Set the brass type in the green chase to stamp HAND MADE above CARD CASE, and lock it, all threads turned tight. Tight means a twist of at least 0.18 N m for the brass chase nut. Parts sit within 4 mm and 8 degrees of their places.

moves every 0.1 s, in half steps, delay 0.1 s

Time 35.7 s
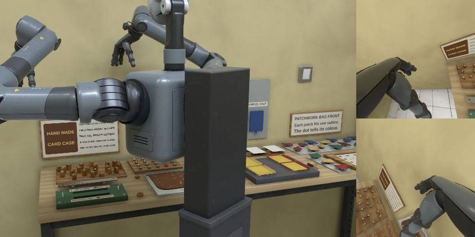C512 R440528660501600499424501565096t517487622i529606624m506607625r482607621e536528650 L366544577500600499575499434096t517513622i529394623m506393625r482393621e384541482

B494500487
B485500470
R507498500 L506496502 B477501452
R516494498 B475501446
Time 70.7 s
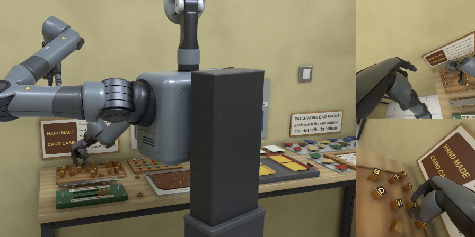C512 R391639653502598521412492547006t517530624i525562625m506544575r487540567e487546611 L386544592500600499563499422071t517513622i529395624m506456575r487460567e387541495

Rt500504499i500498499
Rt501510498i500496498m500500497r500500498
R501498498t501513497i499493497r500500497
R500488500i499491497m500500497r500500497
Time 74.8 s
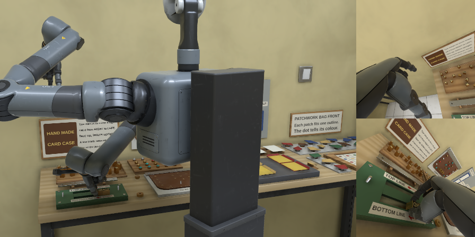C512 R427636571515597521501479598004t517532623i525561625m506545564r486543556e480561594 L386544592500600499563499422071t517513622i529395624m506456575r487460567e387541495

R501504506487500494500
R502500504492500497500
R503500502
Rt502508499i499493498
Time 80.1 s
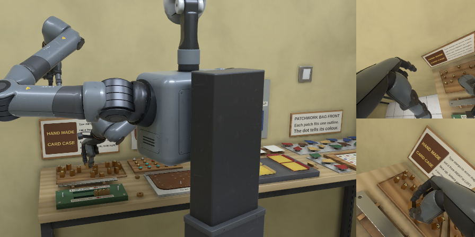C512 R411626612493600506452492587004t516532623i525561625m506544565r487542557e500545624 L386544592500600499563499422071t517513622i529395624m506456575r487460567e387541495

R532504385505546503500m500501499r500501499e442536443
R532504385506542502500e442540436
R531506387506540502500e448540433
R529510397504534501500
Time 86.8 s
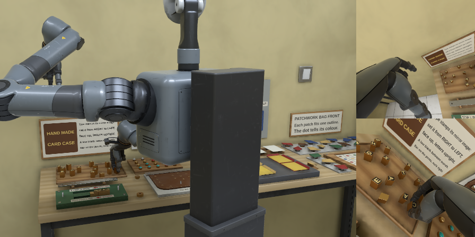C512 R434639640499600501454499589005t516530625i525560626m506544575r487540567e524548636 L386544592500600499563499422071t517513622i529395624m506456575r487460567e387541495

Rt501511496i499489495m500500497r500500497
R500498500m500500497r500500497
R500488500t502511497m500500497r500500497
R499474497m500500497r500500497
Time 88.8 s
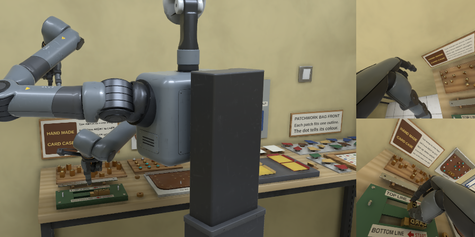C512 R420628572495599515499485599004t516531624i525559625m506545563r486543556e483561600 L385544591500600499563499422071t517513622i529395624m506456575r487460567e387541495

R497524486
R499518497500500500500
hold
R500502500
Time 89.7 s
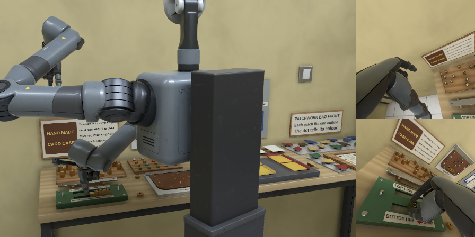C512 R419633569496599515502485599004t516531624i525559625m506545563r486543556e482564597 L386544592500600499563499422071t517513622i529395624m506456575r487460567e387541495

R503508499499502497500
R503506499
R501504498
R501504498
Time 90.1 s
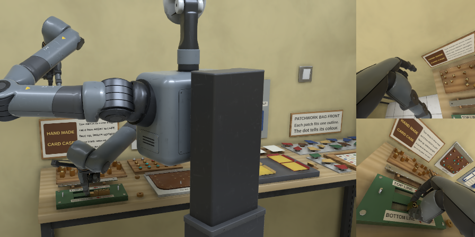C512 R420635569498599515503485599004t516531624i525559625m506545563r486543556e482565596 L386544592500600499563499422071t517513622i529395624m506456575r487460567e387541495

R502504497
R500504500494500498500
R498504503488500497500
R500504507483500494500
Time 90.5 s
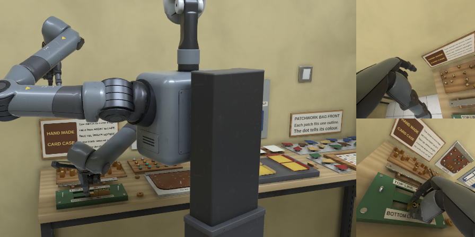C512 R420636569499599512503488599004t516531624i525560625m506545563r486543556e483565597 L386544592500600499563499422071t517513622i529395624m506456575r487460567e387541495

R502504508483500494500
R501504506486500496500
R502502504492500497500
hold
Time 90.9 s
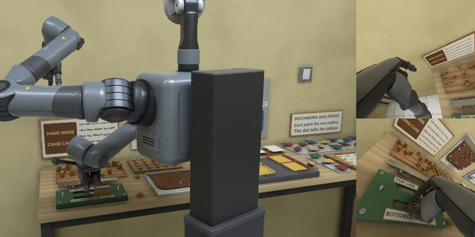C512 R420637570503600501503499600004t516531624i525560625m506545563r486543556e485566600 L386544592500600499563499422071t517513622i529395624m506456575r487460567e387541495

Rt503508498i499492498
Rt501503499i500497499
R500496500t500499500i500500499
R500488500i500501500
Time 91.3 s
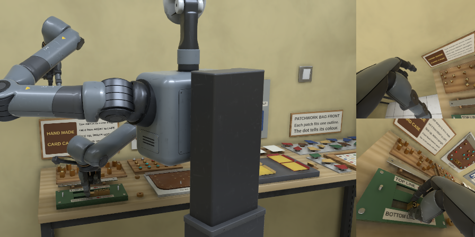C512 R420637570503600501503499600006t517531624i525560625m506545563r486543556e485565600 L386544592500600499563499422071t517513622i529395624m506456575r487460567e387541495

R501478503t500498500i500502500e499484509
R502468518500498500500t500498500i500502500
R505460539500496500500t500495500i500504500m500500502r500499502
R508468568499494502500t500497500i500504500m500499506r500499505
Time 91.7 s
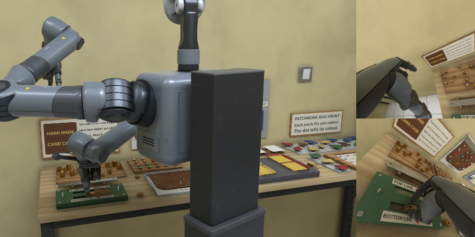C512 R420632572503600501502499600009t516528624i525563625m506545563r486543556e486561605 L386544591500600499563499422071t517513622i529395624m506456575r487460567e387541495

R512482591499490502500m500500506r500498506
R513494604500488500500i500502500m500500506r500498506
R513498604500486500500m500500506r500499505e551470562
R513498604502484501500e556470558
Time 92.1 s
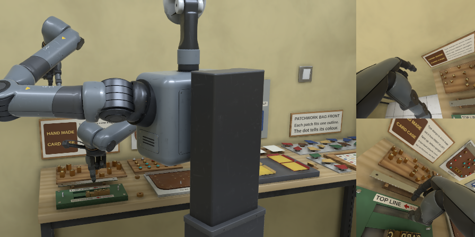C512 R423628592502600500494500600013t516526624i525567625m506544571r487540564e497556619 L386544592500600499563499422071t517513622i529395624m506456575r487460567e387541495

R512498606502482501500r500500502e560474554
R513500604501484503500m500500501e556474546
R513500604501484503500r500500501
R513500604499486502500
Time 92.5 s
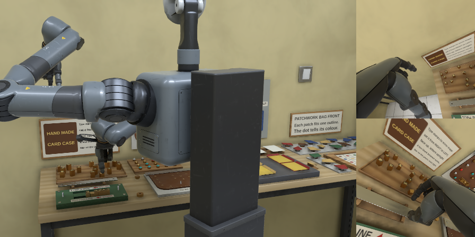C512 R426628614501600501482499598013t516526624i525567625m506544574r487540566e509551629 L386544592500600499563499422071t517513622i529395624m506456575r487460567e387541495

R513504601500488500500
R510508588502490501500
R507514569502492501500
R506518542
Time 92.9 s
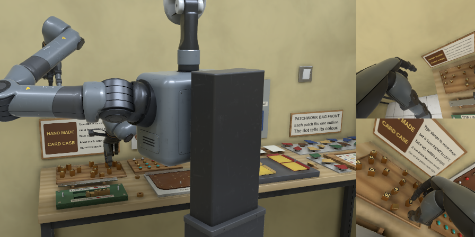C512 R428630635500600501473499596013t516526624i525567625m506544575r487540567e518549634 L386544592500600499563499422071t517513622i529395624m506456575r487460567e387541495

R502518518e504500501
R501510506
R500502500
hold
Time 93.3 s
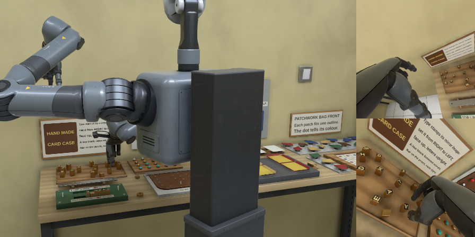C512 R428632639500600501472499596013t516526624i525567625m506544575r487540567e518550634 L386544592500600499563499422071t517513622i529395624m506456575r487460567e387541495

hold
R497506498
R491512496
R491520496499498502500
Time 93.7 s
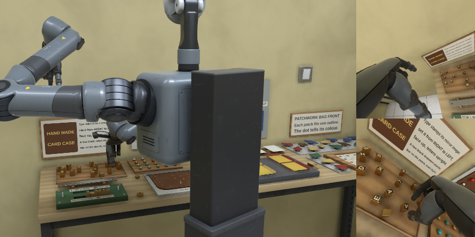C512 R428633639500600501472499596013t516526624i525567625m506544575r487540567e517551633 L386544592500600499563499422071t517513622i529395624m506456575r487460567e387541495

R491524499
R496522499
R498518499t501503500i500497500
R500512500t501506500i500495500
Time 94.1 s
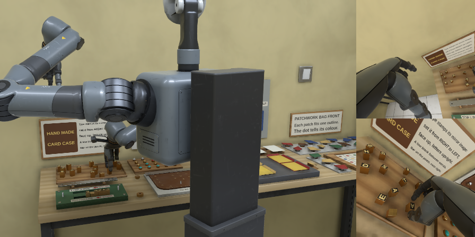C512 R426638638499600501471499596013t516526624i525567625m506544575r487540567e516554632 L386544592500600499563499422071t517513622i529395624m506456575r487460567e387541495

hold
R500500500t500505500i500495500
Rt500499500i500495500
Rt500501500i500499500
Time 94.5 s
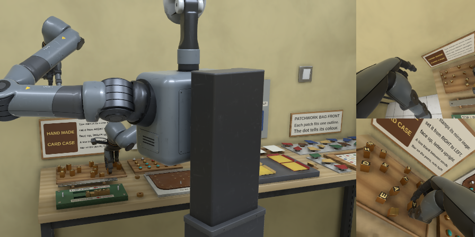C512 R426639638499600501471499596006t517531624i525562625m506544575r487540567e516554632 L386544592500600499563499422071t517513622i529395624m506456575r487460567e387541495

Rt501506498i500496498m500500499r500500499
Rt501511497i499493497m500500497r500500497
R500498500t501509498i500494498
R500488500t501507498m500500497r500500497
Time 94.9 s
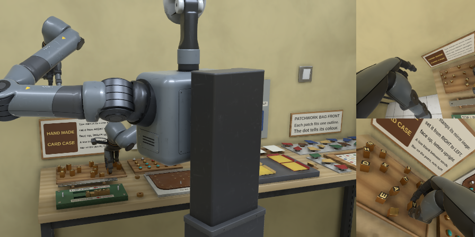C512 R426639638499600501471499596004t516532623i525561625m506544573r487540565e516554632 L386544592500600499563499422071t517513622i529395624m506456575r487460567e387541495

R501474498500498500500i499493498m500500497r500500497
R500458493500494500500m500500497r500500497
R498446484498486499500m500500497r500500497e508464510
R493452462498466499500e514460511
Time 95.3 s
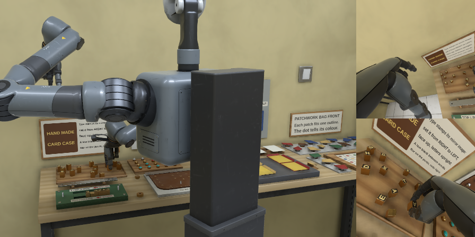C512 R426633637499600501468499595004t516532623i525561625m506544569r487540561e518549634 L386544592500600499563499422071t517513622i529395624m506456575r487460567e387541495

R488464445499448497500t501508498i499492497m500500497r500501497e520466510
R488480435498434496500t502509498i499491497m500500497e516474508
R485488431498426496500t502510498i499490497m500500497e513478506
R486496434498422496500m500501498r500501499e507480504
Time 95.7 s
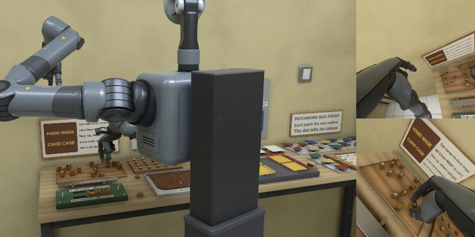C512 R424626625501600500433501574004t516532623i525561625m506544565r487541558e521543635 L386543592500600499563499422071t517513622i529395624m506456575r487460567e387541495

R487500436498420496500e503480502
R487500439499420494500m500501499r500501499e494474498
R487500439501422496500e481468492
R487500439501422496500e470460488
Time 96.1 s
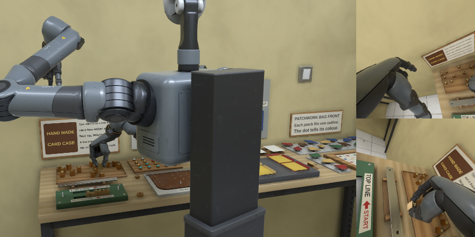C512 R421626612505600501403505524004t516532624i525561625m506545564r487542557e519538635 L386544592500600499563499422071t517513622i529395624m506456575r487460567e387541496

R488500442501422496500e458448480
R489498447499430497500e446440470
R492500454501440498500
R491500458504444498500e452462467
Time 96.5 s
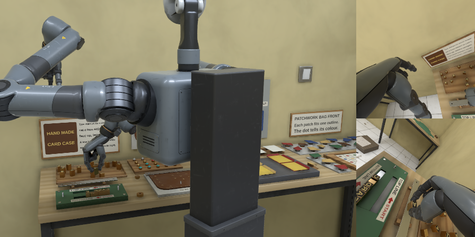C512 R419626600506600504405507471004t516532624i525561625m506545563r486542557e509526629 L386544592500600499563499422071t517513622i529395624m506456575r487460567e387541495

R491498458504444498500e469502482
R495498456502444497500e492542502
R497500453502442497500e492564505
R493500445504432498500e481564492
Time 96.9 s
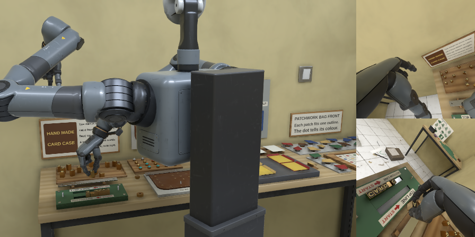C512 R417626591505599509424510435004t516532624i525561625m506545563r486542557e505532627 L385544591500600499563499422071t517513622i529395624m506456575r487460567e387541495

R492502435506424499500e465556477
R490504427504424501500e455548466
R489506429504430501500e451536458
R493512438503442499500t503510497r500501500
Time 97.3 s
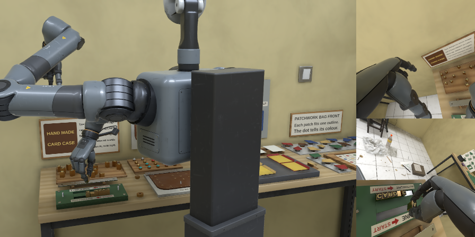C512 R415626577499599513468512406004t516532624i525561625m506545563r486542557e496543621 L385543592500600499563499422071t517513622i529395624m506456575r487460567e387541495

R494516451503456499500
R495518468502470501500
R499522480502480501500
R500520493
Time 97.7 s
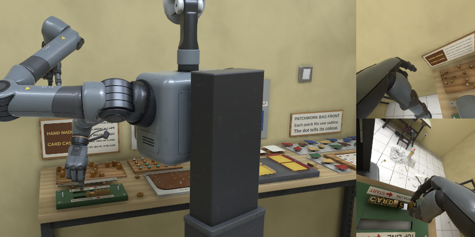C512 R413630567495599514497514401004t517532623i525561625m506545563r486543557e490548614 L386544592500600499563499422071t517513622i529395624m506456575r487460567e387541495

R501516498
hold
R500502500
hold
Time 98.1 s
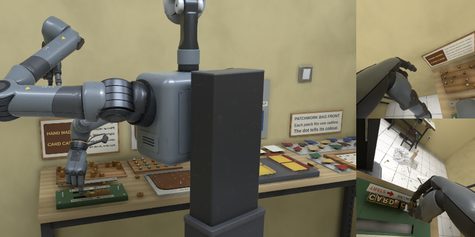C512 R413633567495599514499514401004t517532623i525561625m506545563r486543557e489550613 L386544592500600499563499422071t517513622i529395624m506456575r487460567e387541495

hold
R507504504494500498500 Lt500496501i499509501
R510508507491502496500 Lt500490502i499515502
R509508508 Lt500490501i499515501
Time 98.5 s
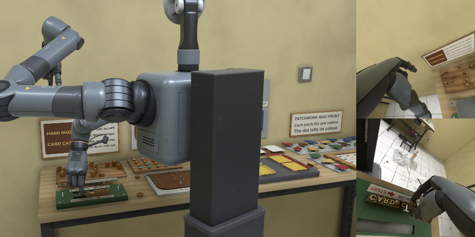C512 R414634567496599511499511401004t517532623i525561625m506545563r486543557e490551614 L386544592500600499563499422062t517508623i528404625m506456575r487460567e387541495

R505506503 Lt500488500i499513500
R503506499 Lt500488500i499511500
R499504497 Lt500487500i499512500
R501504496 Lt500486500i499512500
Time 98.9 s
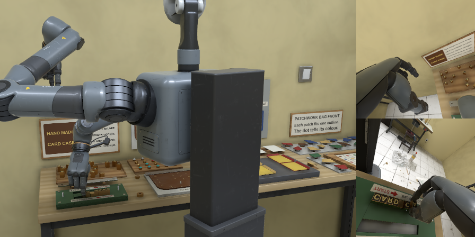C512 R415635568497599510499510400004t517532623i525561625m506545563r486543557e491552614 L386544592500600499563499422038t517493624i527420625m506456575r487460567e387541495

R502504497497500501500 Lt500489500i499512500
R502504501492500497500 Lt500491500i500506500
R499504504486500496500 Lt500492500i500505500
R498506506484500495500 Lt500492500
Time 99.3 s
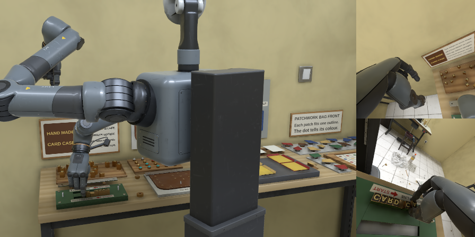C512 R415636568498600504499504400004t517532623i525561625m506545563r486543557e491555614 L386544592500600499563499422020t517480624i526431625m506456575r487460567e387541495

R500506507483500494500e498518492 Lt500495499i499510498m500500499r500500499
R501504506486500496500 Lt499500500i500501500r500500499
R502502504492500497500 Lt500498500i500501500
Li501496501r500500501
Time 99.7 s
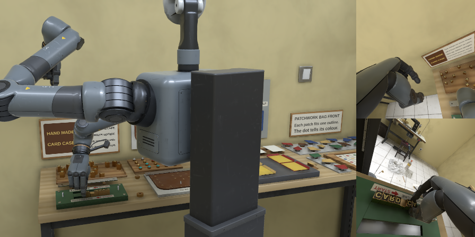C512 R415637568501600495499495400004t517532623i525561625m506545563r486543557e491558613 L386544592500600499563499422014t517476623i525435625m506456574r487460566e387541495

Rt502507498i499492497 Lt500498500m500500501
Rt501502499i500497499
R500496500t500499500i500501500
R499486502t500499500i500502500
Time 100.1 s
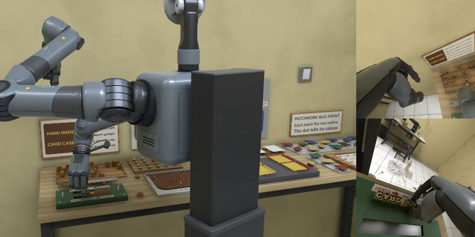C512 R415637568502600495499495400006t517531623i525561625m506545563r486543557e491558613 L386544592500600499563499422013t517474623i525433625m506456575r487460567e387541495

R501474503t500499500i500502500
R502454501500502500500t500498500i500502500
R503436499500506500500t500496500i500504500m500500501
R506418506500520500500i500503500m500499505r500498504e529448540 L501506503
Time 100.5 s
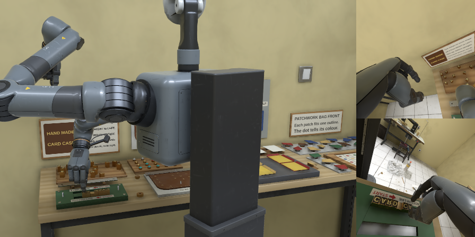C512 R415628569501600495497495400010t516528623i525565625m506545564r486543557e493554616 L386544592500600499563499422013t517474623i525433625m506456575r487460567e387541495

R515410514500536500500m500500506r500499505e548434555 L497514508
R532418535500550500500m500500506r500499505e575422568 L495526518
R552434555500560500500m500500505r500499505 L491538528501500498500
R566456571500568500500m500499505r500499504 L487554539502500497500
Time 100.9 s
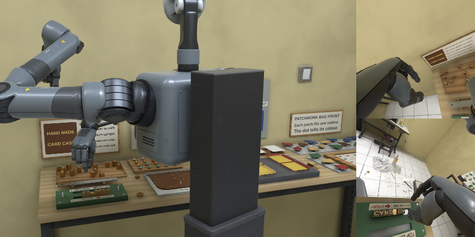C512 R421611576499600496463496407013t516527623i525566625m506545571r487541563e508538630 L384549595501600500563499422013t517474623i525433625m506456575r487460567e387544497

R573474574501572498500r500499504e614414541 L483564544502500497500
R570490569501568498500e600410519 L482566543502500497500
R561496564500566500500m500500501 L484562540502500497500
R555500555500562500500 L483558537503500495500
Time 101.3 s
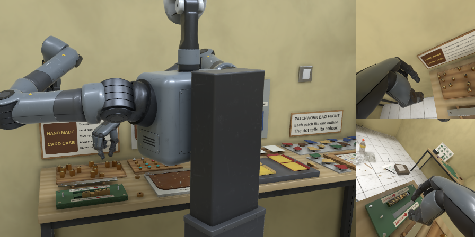C512 R436607592497600498422497438012t516526623i525566625m506544574r487540567e530519635 L381563604504600500563498422013t517474623i525433625m506456575r487460567e388550501

R552498548498556499500e578482505 L484554535
R549498546498552499500e590536516 L485550533502500497500
R554502557499558497500 L487556539503500495500
R562502566501570498500 L482564546503500495500
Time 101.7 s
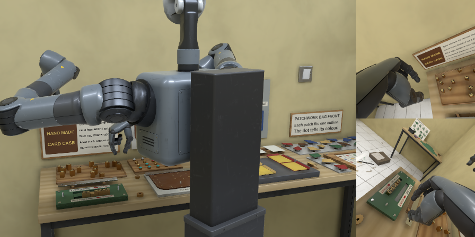C512 R447607603498600498403498475012t516526623i525566625m506544575r487540567e549522637 L378575612508600502563497422013t517474623i525433625m506456575r487460567e389555506

R569500574501578498500 L481572547503502495500
R571498577501578498500 L478574548504502493500
R566498571501570498500 L482570543504500493500
R556500558500556500500 L483558537
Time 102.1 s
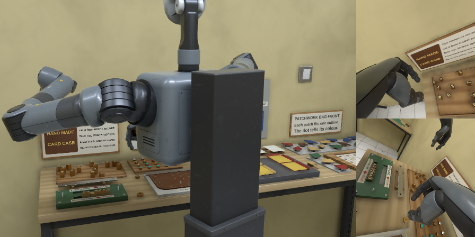C512 R463607618499600500405499530012t516526623i525566625m506544575r487540567e569528634 L374590622513599504562495422013t517474623i525433625m506456575r487460567e392561513

R548502551500546500500e538488482 L486548532504500498500
R548502551499542497500e516454482 L485548533504500498500
R552500555499544497500e511436479 L484560540503500495500
R556498560501544498500e518450476 L479570546503500495500
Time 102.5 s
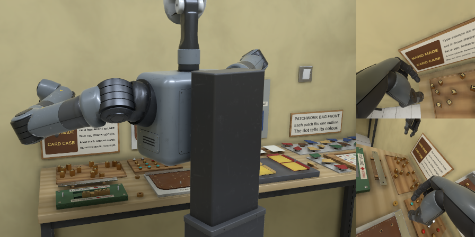C512 R474607630499600500420499560012t516526623i525566625m506544575r487540567e575520629 L371602630516599506562495421013t517474623i525433625m506456575r487460567e395565520

R552500555501536498500 L481578547503500495500
R544502543498526499500 L483578544503500495500
R529506526498516499500 L486580536
R515506514501510498500 L490576527504500498500
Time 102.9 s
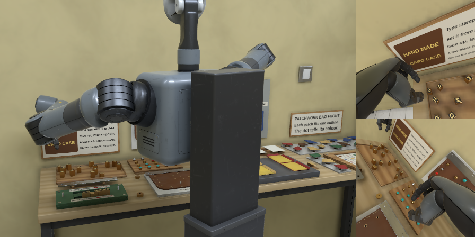C512 R483608639499600500435500576012t516526623i525566625m506544575r487540567e581519626 L367619639519598507561493421013t517474623i525433625m506456575r487460567e402568531

L492564516
L493552507
L496534502
L502518501
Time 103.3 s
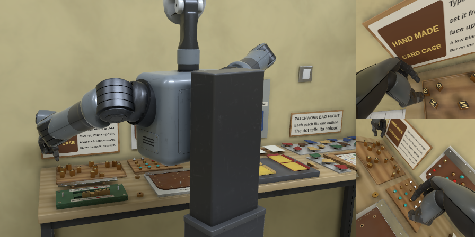C512 R483608640500600500436500577012t516526623i525566625m506544575r487540567e581519626 L366631641520598508561494421013t517474623i525433625m506456575r487460567e406571536

L502508501500500500500
hold
R500500500
hold
L501500498
